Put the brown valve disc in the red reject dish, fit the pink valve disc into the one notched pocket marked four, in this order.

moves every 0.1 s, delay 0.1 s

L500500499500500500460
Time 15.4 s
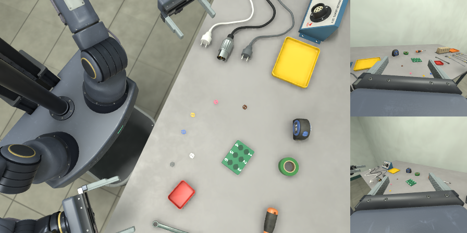C577 R472664237594507533533503406110e359613241 L518680360560507420420496440110e412643401

L505504494502499501460
L512510487504499503460
R500500499 L521517477506498506500
L528524469509497508460
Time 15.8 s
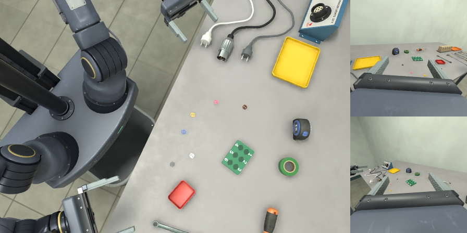C577 R472664237594507533533503406110e359613241 L521683357560512421421496439100e415642401

L532528465511496509460
L533530464511496509460
L532530465511496509466
L532531465511495509500
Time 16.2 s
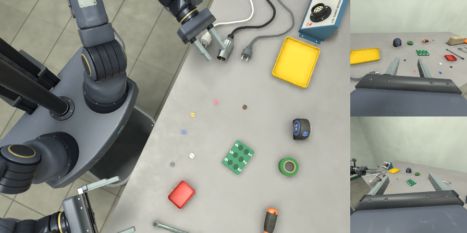C577 R472664237594507533533503406110e359613241 L535695342561530427424495435043e432636403

L531531466511495509500
L531532466512496509500
L530531469511496508500
L528531470510496508500
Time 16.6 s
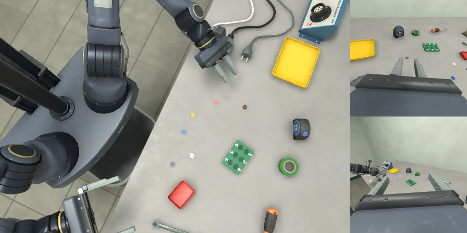C577 R472664237594507533533503406110e359613241 L548708328560549437429497430030e457635402

L525531474510496508500
L524533475510496508500
L521531478509496507500
L514525485507497505500
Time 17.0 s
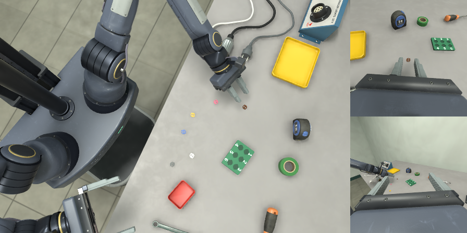C577 R472664237594507533533503406110e359613241 L559722317556564447433499426030e481636394

L508518492505498504500
L503509497
hold
hold
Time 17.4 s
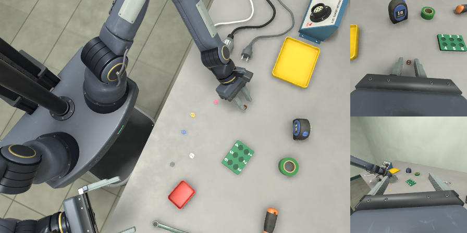C577 R472664237594507533533503406110e359613241 L563729313555569453434500424030e492637387

hold
hold
L498499500
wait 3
L502503498
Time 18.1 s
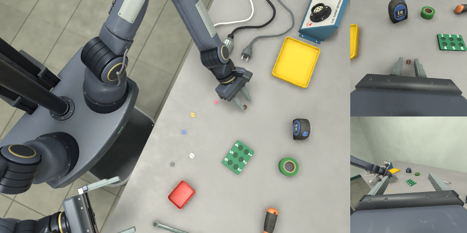C577 R472664237594507533533503406110e359613241 L562728313555569453434500424030e492637387

L504507495
L504509495
L502507496
L501504498
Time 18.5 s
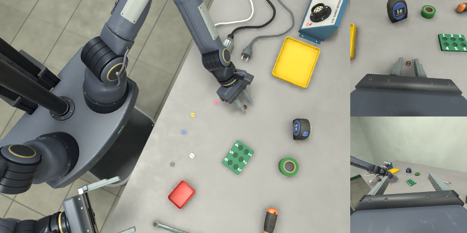C577 R472664237594507533533503406110e359613241 L564731312554569453434500425030e495641388

L500502499
L500501500
L500501500
hold
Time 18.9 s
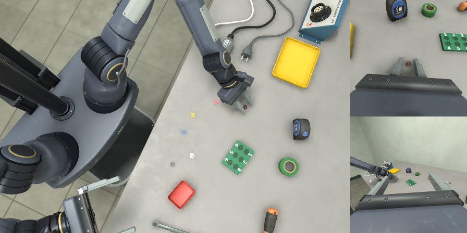C577 R472664237594507533533503406110e359613241 L564733311555569453434500425030e496644389

hold
L499499500500500500482
hold
hold
hold
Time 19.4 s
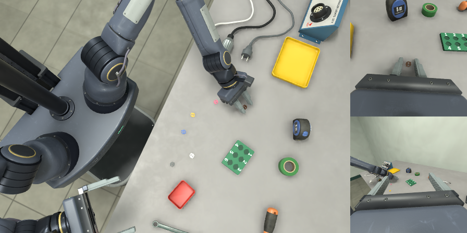C577 R472664237594507533533503406110e359613241 L565733311554569453434500425027e497644389

hold
hold
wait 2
L498489499
L497477498
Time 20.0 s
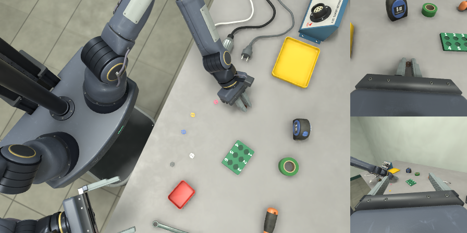C577 R472664237594507533533503406110e359613241 L564733311554569453434500424015e497644389

L493467492
L490465488
L493476491
L497490497
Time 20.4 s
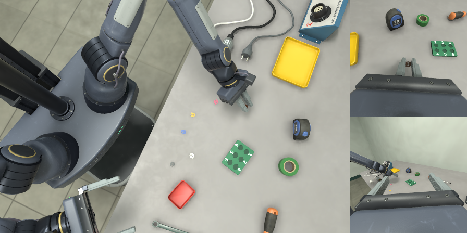C577 R472664237594507533533503406110e359613241 L562720308555569453434500425015e489629378

hold
hold
L492489499500501500500
L483477498500503500500
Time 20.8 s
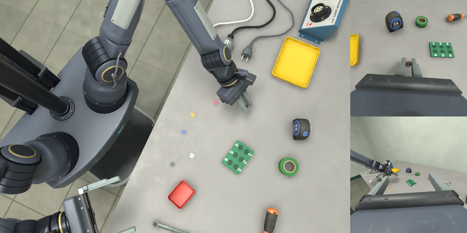C577 R472664237594507533533503406110e359613241 L562719308554569453434500425015e487625374

L473464495500504500500
L465461492500505501500
L461461486501505501500
L460465479500506500500e449482481
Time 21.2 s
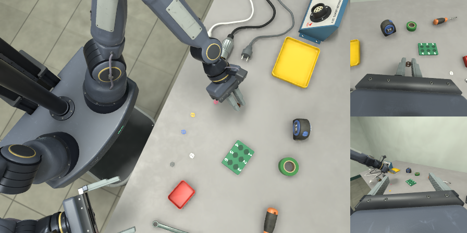C577 R472664237594507533533503406110e359613241 L550704305552569449430500429015e471614366

L460471471500506500500e454486477
L461480465500505501500e461489472
L462488458500506501500e472493476
L465495456500506500500
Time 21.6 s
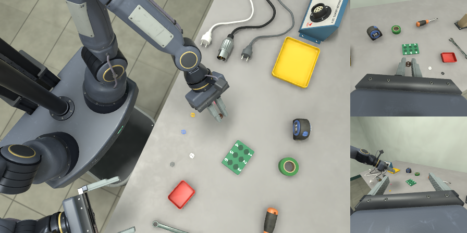C577 R472664237594507533533503406110e359613241 L533694292547569446425500434015e451608356

L469502455500506500500
L473507457499505500500
L477510460499505500500
L481511464499504500500
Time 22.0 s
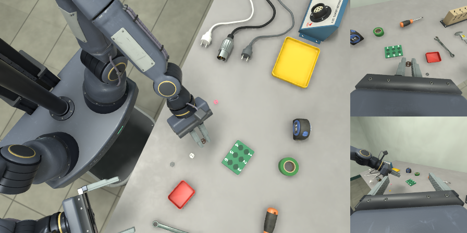C577 R472664237594507533533503406110e359613241 L521695273543570442420500440015e449606349

L484512467500504500500
L486513470500504500500
L488513473499504500500
L489514474499503500500
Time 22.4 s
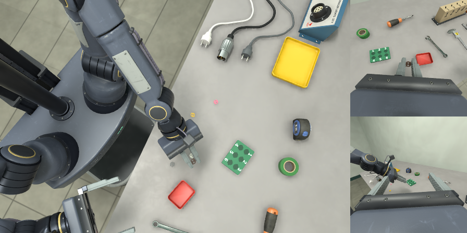C577 R472664237594507533533503406110e359613241 L514701259540570441416501445015e456606341

L490515473499503500500
L488520471500504500500e529508475
L487525469500505500500e530511469
L488530468499505500500e533516465
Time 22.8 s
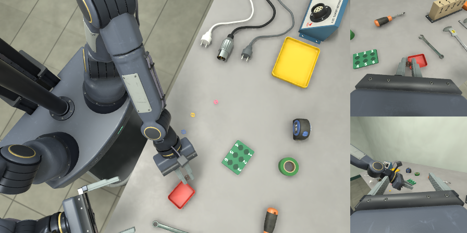C577 R472664237594507533533503406110e359613241 L509710247537570439414501449015e469609333

L490534471499505500500e536520464
L493530480499504500500
L496523490499503500500
L498513497
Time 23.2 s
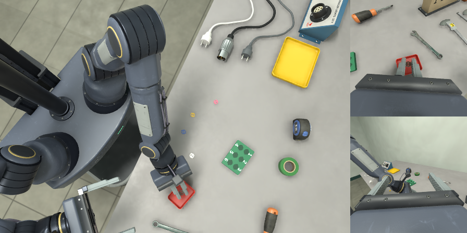C577 R472664237594507533533503406110e359612241 L506723237533570436411500454015e482616319

L499505500500501500500
hold
hold
hold
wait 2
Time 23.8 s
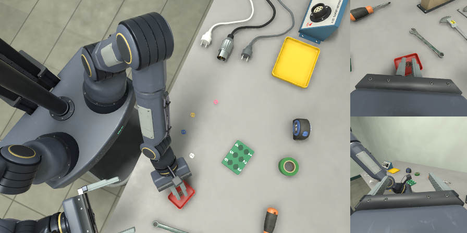C577 R472664237594507533533503406110e359612241 L506726236532570436410500456015e486619316

L501499502
hold
hold
hold
L499505499
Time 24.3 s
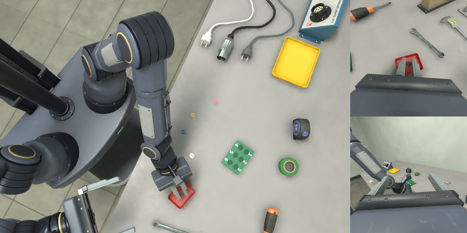C577 R472664237594507533533503406110e359612241 L506726236532570436410500456015e486619317

L499510497
L499512498
L499510500
L499508501
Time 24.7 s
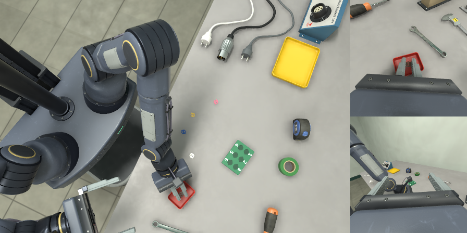C577 R472664237594507533533503406110e359612241 L506730235532570436410500456015e489621314

L499505501
L499503501
L500502501500500500505
hold
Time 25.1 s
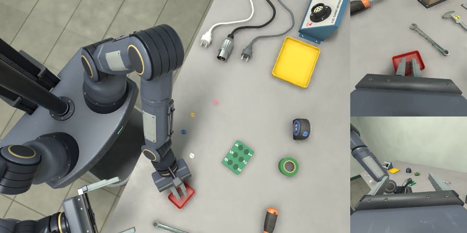C577 R472664237594507533533503406110e359612241 L506732235532570436410500456015e491623313

hold
hold
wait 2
L499490501500500500510
L500480503
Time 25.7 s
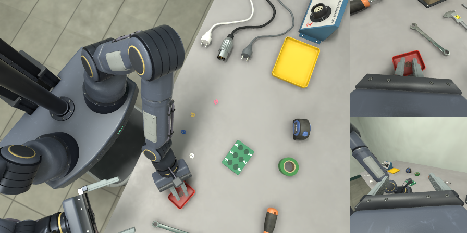C577 R472664237594507533533503406110e359612241 L506732235532570436410500456027e491624313

L504474513
L509474525
L514479538501500500500
L517485547
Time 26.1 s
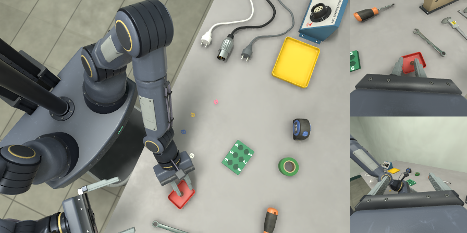C577 R472664237594507533533503406110e359612241 L508722242532570436410500456030e486617322

L518490552502500501500
L518494551
L515497543501500501500
L513499536
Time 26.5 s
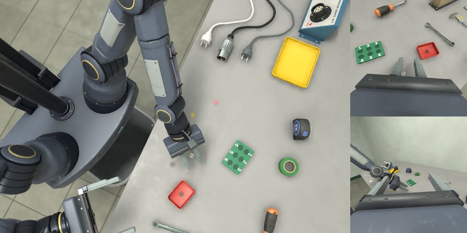C577 R472664237594507533533503406110e359612241 L516718263531571437410500456030e484615344

L512499532501500500500
L511499530
L510501528501500501500
L509502526
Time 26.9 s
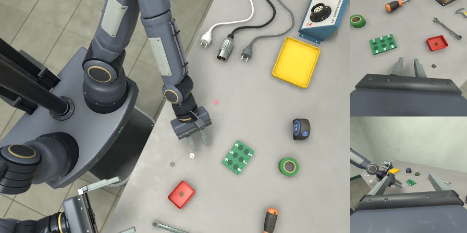C577 R472664237594507533533503406110e359612241 L521718276531572438410500456030e483616358

L509501525501500501500
L509502527
L511503530501499500500
L512503532501499500500
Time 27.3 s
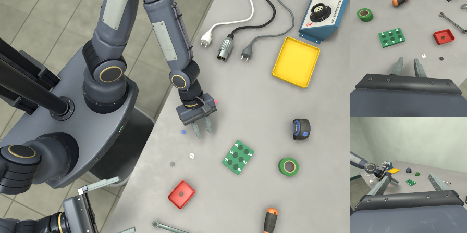C577 R472664237594507533533503406110e359612241 L525719287529573439410500456030e481620370

L513504536
L515507543501500501500
L517511548502500501500
L516514545
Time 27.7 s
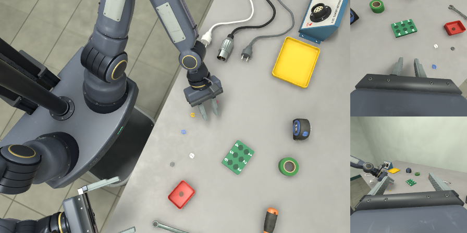C577 R472664237594507533533503406110e359612241 L531721303529575440410500456030e478625383

L514516539
L510515528501500501500
L506512517
L502506508
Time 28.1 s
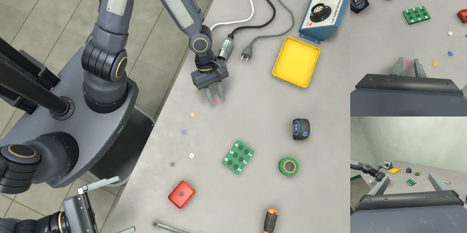C577 R472664237594507533533503406110e359612241 L537728318528576441410499456030e476633394

hold
hold
hold
hold
hold
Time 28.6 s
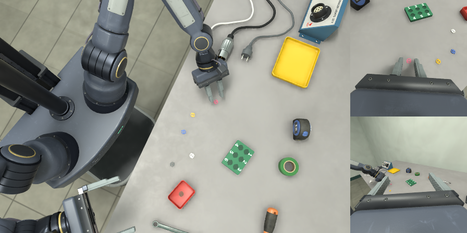C577 R472664237594507533533503406110e359612241 L537729319528576441410500456030e477634395

L499499499
L499499498
hold
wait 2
L500503497
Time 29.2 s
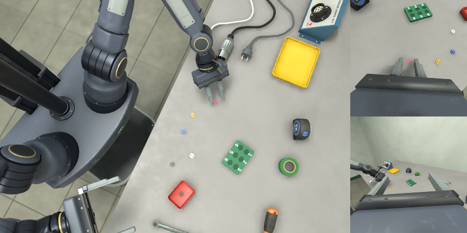C577 R472664237594507533533503406110e359612241 L537729319528576441410500456030e477634394

L501507494
L502509494
L502508495
L501505497
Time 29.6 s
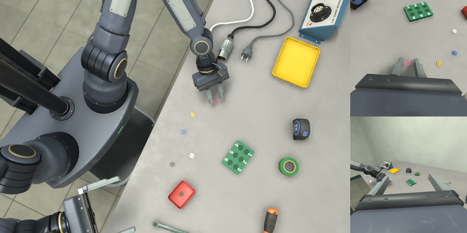C577 R472664237594507533533503406110e359612241 L537731317528576441410500456030e480635394

L500503498
hold
L499501500
hold
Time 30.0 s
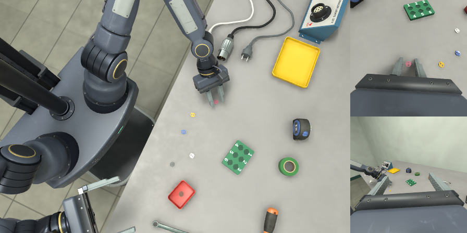C577 R472664237594507533533503406110e359612241 L538733316528576441410500456030e483636393

L499500499500500500482
hold
hold
hold
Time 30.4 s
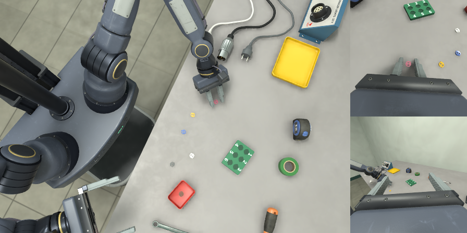C577 R472664237594507533533503406110e359612241 L538733316528576441410500456022e483636393

hold
hold
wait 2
L500488498500501499500
L502477493498503499500
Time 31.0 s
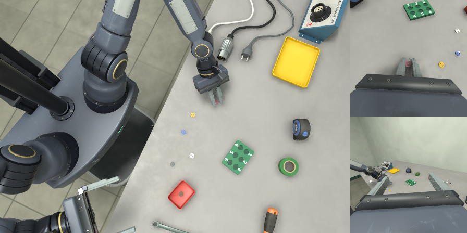C577 R472664237594507533533503406110e359612241 L538733316528576441410500456015e483636393

L508469482496507499500
L515470470495511499500
L520476460494513498500
L521486456493512498500
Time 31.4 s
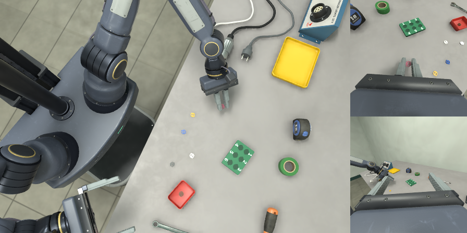C577 R472664237594507533533503406110e359612241 L543721306522572434406499467015e483635392

L522496454493512498500
L521503456494511498500
L519510460494511498500e541538487
L516515466495510498500e536540488
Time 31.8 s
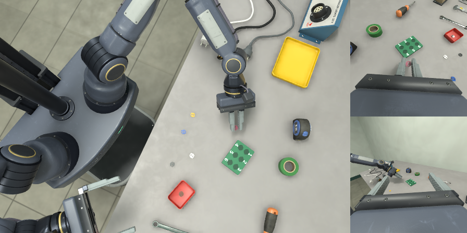C577 R472664237594507533533503406110e359612241 L552720287511565425401499484015e500646388

L511517476496507499500e527535491
L506514485497505499500
L502508494
hold
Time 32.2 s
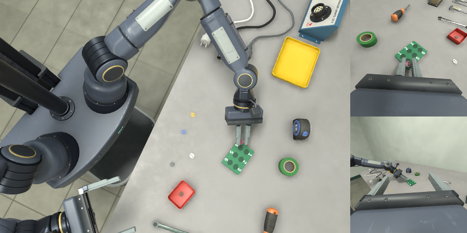C577 R472664237594507533533503406110e359613241 L556727278504561421400500495015e512661384

hold
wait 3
L499498501
hold
hold
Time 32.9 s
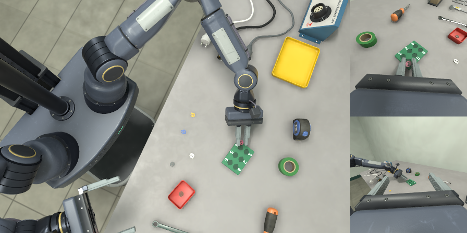C577 R472664237594507533533503406110e359613241 L557727278504561421400500495015e512662384

hold
L500501497
L500503494
L499505492
L499506492500499500500
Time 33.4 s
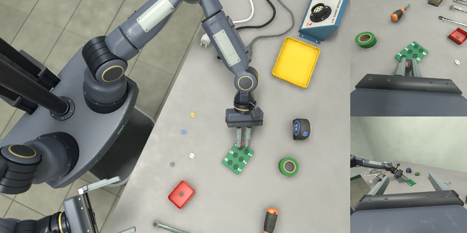C577 R472664237594507533533503406110e359613241 L557728276504561421400500495015e513662383

L499505494
L499503497
L499502499
hold
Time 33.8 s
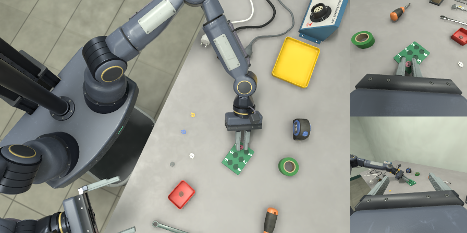C577 R472664237594507533533503406110e359613241 L557730274505561421400500494015e515663381

L499500500
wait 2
L499500501500500500510
L499499501500500500507
L499499500
hold
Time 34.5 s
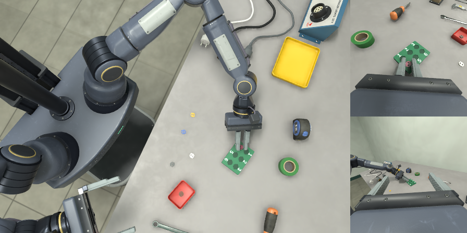C577 R472664237594507533533503406110e359613241 L557731274505561421400500494016e515664381

hold
hold
hold
hold
L499492501
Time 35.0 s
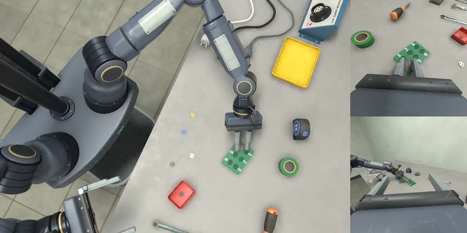C577 R472664237594507533533503406110e359613241 L557731274505561421400500494022e515663381

L499484502500500500540
L498475507500500500540
L498469512500500499540
L498466519500500499540e482482513
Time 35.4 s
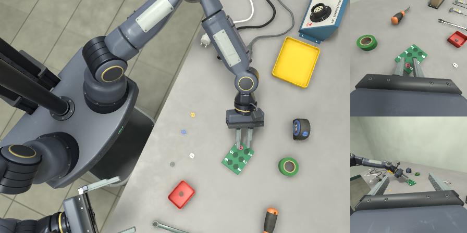C577 R472664237594507533533503406110e359613241 L557724276505561421400500494027e513660382

L498467524500500500540e480484515
L498470526500500500531e479486515
L498474525
L498481521
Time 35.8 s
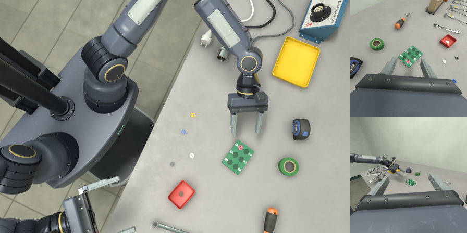C577 R472664237594507533533503406110e359613241 L556710286505561421400500494073e504652388

L498487515
L498493508
hold
hold
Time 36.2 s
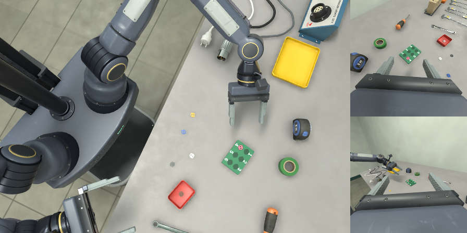C577 R472664237594507533533503406110e359613241 L556706292505561421400500494080e499649391

hold
hold
hold
hold
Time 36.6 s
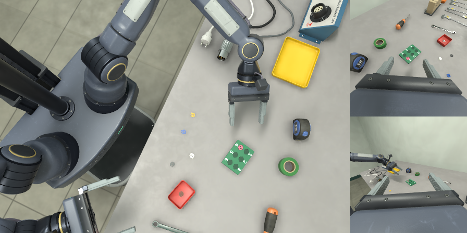C577 R472664237594507533533503406110e359613241 L556706292505561421400500494080e499649391

hold
hold
hold
hold
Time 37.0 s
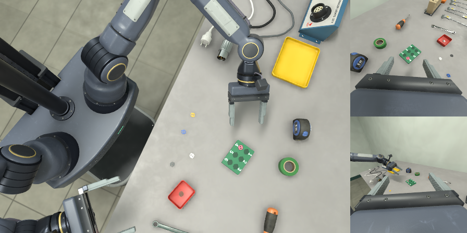C577 R472664237594507533533503406110e359613241 L556706292505561421400500494080e499649391

done
